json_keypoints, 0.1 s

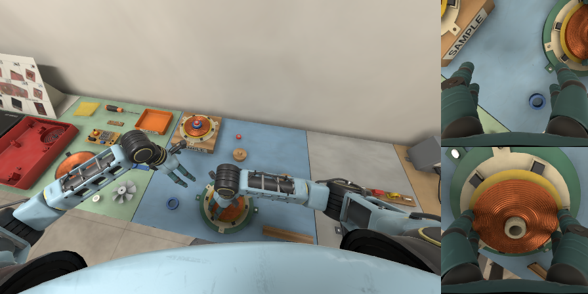R 280 -37 41, -1 -2 -100, 57 -82 1, 112, tips 19 -64 131, 19 68 130, -19 67 131, -19 -65 131. L 398 128 116, 16 -30 -94, -89 -46 0, 112, tips 19 66 131, 19 -66 131, -19 -66 131, -19 66 131. Base. Head -4 57. Camera 123 -4 672, 54 -4 -84, -6 -100 0
{"right": {"points": [281.8, -34.4, 160.5, 242.5, 17.3, 39.9, 318.0, -90.7, 41.1], "thumb": [18.6, -64.0, 131.3], "index": [18.6, 68.0, 130.0], "middle": [-18.6, 67.3, 130.5], "ring": [-18.6, -65.2, 131.2]}, "left": {"points": [378.9, 163.7, 228.4, 339.7, 97.2, 115.3, 456.7, 157.8, 115.9], "thumb": [18.5, 65.6, 131.4], "index": [18.6, -65.8, 131.3], "middle": [-18.6, -65.8, 131.3], "ring": [-18.6, 66.0, 131.2]}, "base": [0.0, 0.0, 0.000], "head": [-0.064, 0.995]}

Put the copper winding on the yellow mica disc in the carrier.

{"right": {"points": [281.6, -33.8, 160.1, 245.4, 13.4, 39.6, 314.8, -85.8, 40.7], "thumb": [18.6, -60.5, 132.3], "index": [18.6, 61.5, 132.0], "middle": [-18.6, 61.8, 132.0], "ring": [-18.6, -60.7, 132.7]}, "left": {"points": [378.8, 163.6, 228.4, 347.6, 101.3, 115.4, 448.7, 153.6, 115.9], "thumb": [18.5, 54.6, 131.4], "index": [18.6, -53.8, 131.3], "middle": [-18.6, -53.8, 131.3], "ring": [-18.6, 53.9, 131.2]}, "base": [-0.1, 0.2, 0.000], "head": [-0.061, 0.996]}
